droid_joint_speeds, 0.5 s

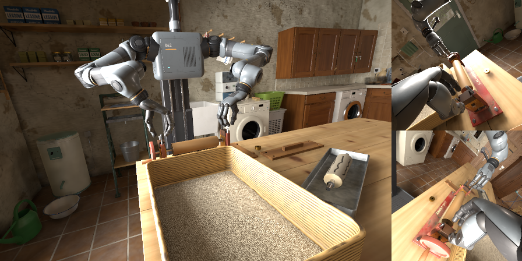R joints 22 61 -32 109 91 -70 -56, 488 -213 978, 1 -4 -100, 0 100 -4, 27, tips 17 25 124, 26 69 125, 6 69 125, -14 64 121. L joints 51 62 -69 112 93 -43 -37, 492 79 977, 1 -4 -100, -7 100 -4, 27, tips 16 -25 123, 26 -69 125, 6 -70 125, -14 -65 121. Torso joints 797. Base. Camera 1149 -296 1163, -91 31 -28, 34 94 -6

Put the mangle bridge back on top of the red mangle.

[-0.20, 0.21, 0.26, -0.07, 0.29, -0.09, -0.33, 0.66, 0.000, 0.000, 0.000, -0.002, -0.002, 0.000, 0.000, -0.002, -0.002, 0.000, 0.004, 0.000, -0.33, 0.41, -0.01, 0.09, -0.62, 0.45, 0.92, 0.66, 0.002, -0.001, 0.000, 0.000, 0.000, 0.000, 0.000, 0.000, -0.002, 0.000, -0.002, 0.000, 0.000, 0.000, 0.000, 0.000]
